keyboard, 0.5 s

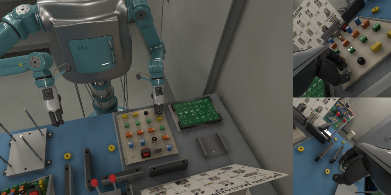R -327 695 492, 0 100 0, 24 0 -97, 34, tips 15 23 124, 21 71 125, 4 71 125. L 59 871 667, 0 100 0, -23 0 97, 20, tips 15 -30 124, 24 -65 126, 6 -64 125. Base. Camera 892, 1 76 65, 100 -1 0

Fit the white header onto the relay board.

L> f4 z2
